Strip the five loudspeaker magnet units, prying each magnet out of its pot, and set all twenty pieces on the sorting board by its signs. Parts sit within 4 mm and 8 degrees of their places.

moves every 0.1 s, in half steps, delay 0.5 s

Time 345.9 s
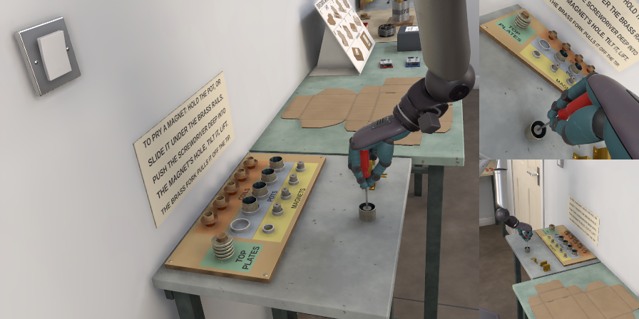C526 R543622451488599503406488531000t515543623i523552625m506547624r491540559l479540554e553496413

R507532500491540500500r500501499
R511532507482526505500
R513532511479512507500
R511532507481504506500
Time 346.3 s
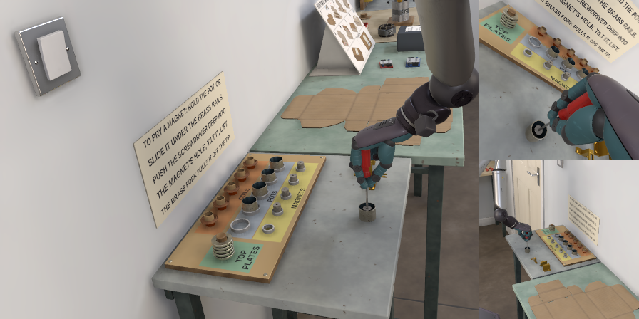C526 R543622451487599505413486548000t515543623i523552625m506547623r490541557l479541551e553496409

R506532499494500497500
R500532491508500486500
R496534484522500478500
R494534481527500475500e476540382
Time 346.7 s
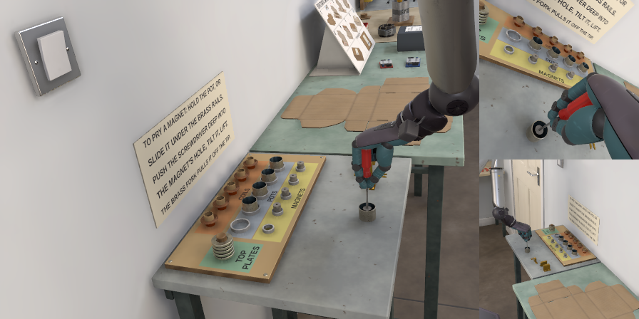C526 R544622451484599504426486565000t515544623i523552625m506547623r490542556l478542551e553495410

R495534482524500477500e480544392
R499534489515500482500
R506534499502500492500
R512534509486500503500
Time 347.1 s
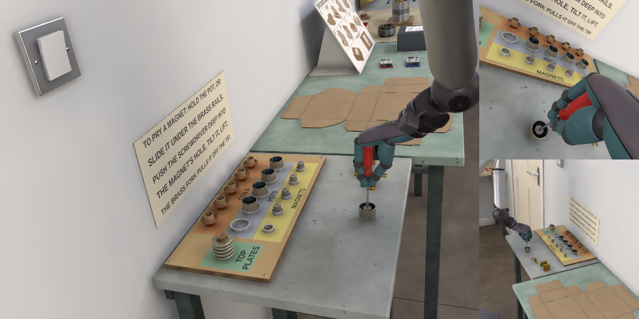C526 R544622451485599503426487566000t515543623i523552625m506547623r490542556l478542551e553494407

R514534513482500508500
R513530511482500505500
hold
hold
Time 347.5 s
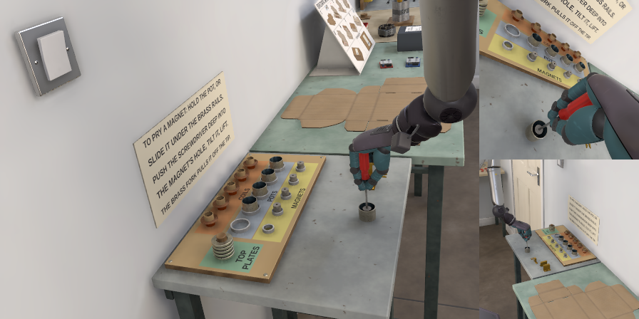C526 R542622449493599515425485564000t515544623i523552625m506547623r490542556l478542551e553496393

hold
hold
R503514501
R501496502
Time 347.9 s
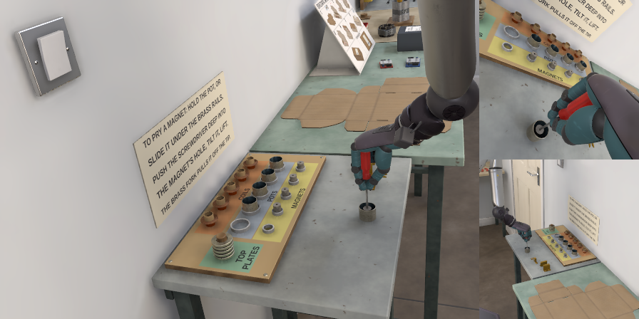C526 R543622450488599508426485565000t515544623i523552625m506547623r490542556l478542551e553495402

R499470503
R501446506497498499500
R515434531498494501500t502516493i498490496m500494497r500501499
R535438561498486501500t502513495i499492497m500495498
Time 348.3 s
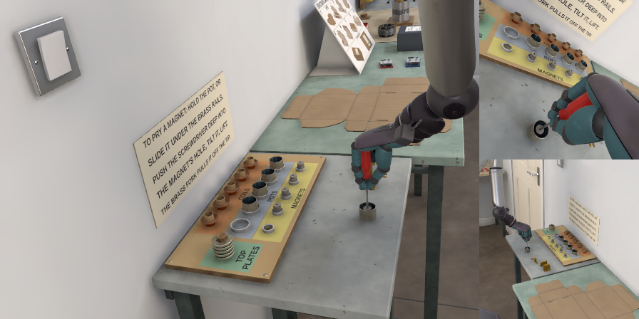C526 R543622450488599508426486565000t515544623i523552625m505547623r490542556l478542551e553495402

R550462591498480501500t502515494i498490497m500494497e536470608
R558480610499476503500t502518492i498489496m499493496e527494628
R564494616499474503500t502520491i497488495m499491495
R566498616499474503500
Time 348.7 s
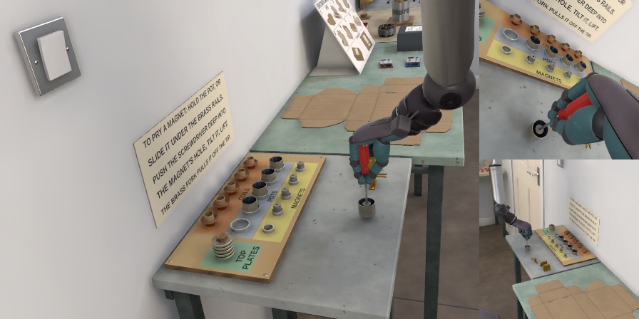C526 R543616451490599506425488565000t515544623i523552625m506547624r490542556l478542551e559487404

R566498616499474503500
R566500616500474500500
R564504613500474500500e528536601
R560512604500476500500
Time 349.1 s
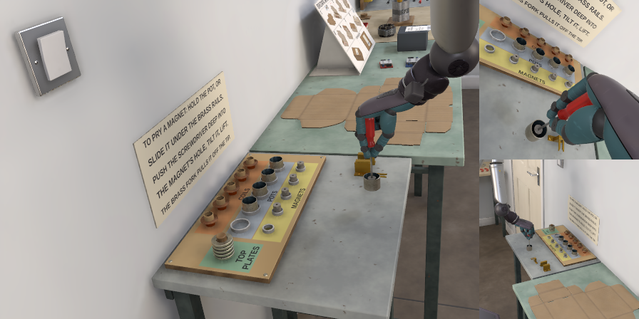C526 R551612467488599505418488556000t516543623i525552626m507548624r490543555l478542551e565484422

R543532575
R523552544
R505558518500496500500
R497550506
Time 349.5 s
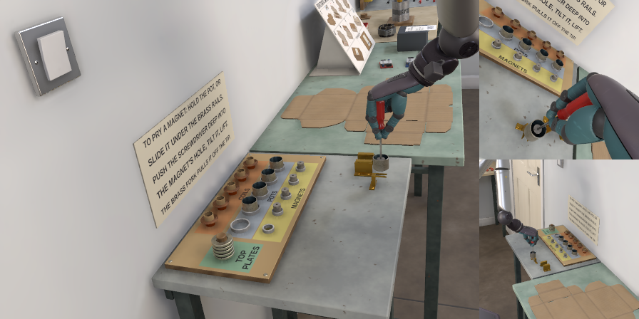C526 R561611486487599503411487543000t516543623i525551625m507548624r490543555l478542551e570487441

R497532502
hold
hold
hold
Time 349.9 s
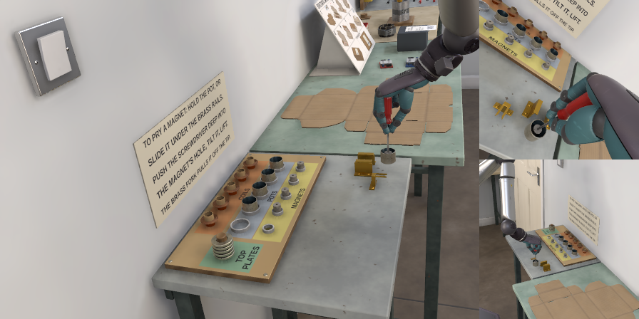C526 R566618496487599501408487537000t516543623i525551625m507548624r490543555l478542551e571496452

R496500505
R491500512t502521490m498491494
R478500517
R469500518
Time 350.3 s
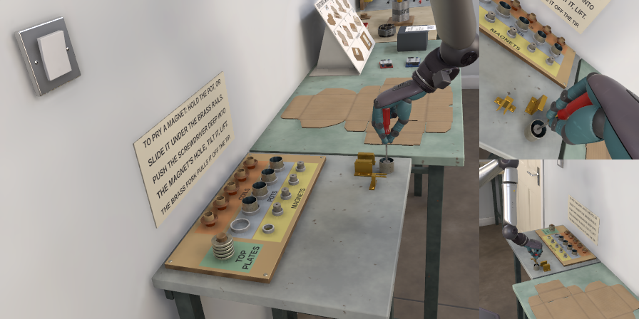C526 R565622496487599502408487536000t516543623i525551625m507548624r490543555l478542551e570500454

R462500517i496489495m502497499
R459500517
R458500515i496488495
R461500513t502519491m500494496
R473500509t500519491
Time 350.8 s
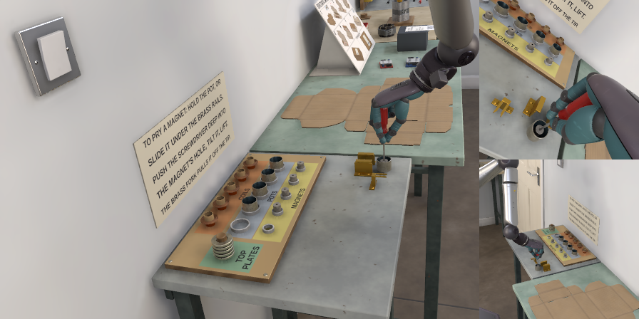C526 R563622498487599502408487536000t515544623i524551625m504543621r490543555l478542551e569500454

hold
hold
hold
hold
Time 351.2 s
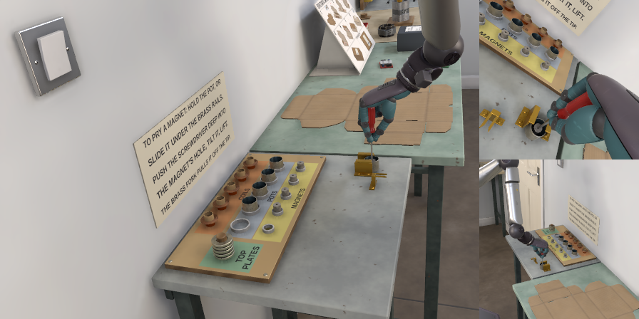C526 R556622501487599502408487536000t518544623i524552625m506547623r490543555l478542551e568500453

R503508498502500499500
R505516497
R507522496501500497500
R507528496e488526507
